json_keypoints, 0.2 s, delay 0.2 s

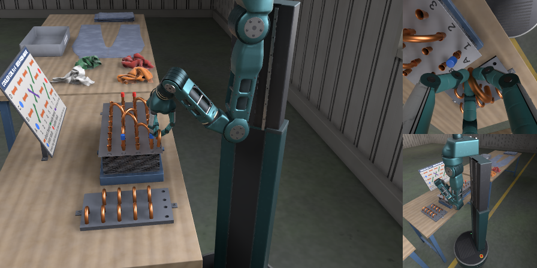R 159 -270 208, -3 -15 -99, 60 79 -13, 7, tips 0 -10 151, 11 7 153, -10 6 152. Base. Camera 1291 360 869, -82 -34 -46, -40 92 3
{"arm": {"points": [162.6, -252.1, 326.5, 151.5, -280.2, 209.6, 167.5, -259.2, 206.1], "thumb": [0.0, -10.0, 151.2], "index": [11.4, 6.6, 152.6], "middle": [-10.1, 5.8, 152.3]}, "base": [0.0, 0.0, 0.000]}

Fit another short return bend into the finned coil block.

{"arm": {"points": [97.5, -308.7, 352.9, 86.4, -333.0, 235.5, 98.4, -317.2, 232.8], "thumb": [0.0, -1.7, 146.4], "index": [-3.6, -1.4, 144.4], "middle": [4.6, -2.4, 143.5]}}
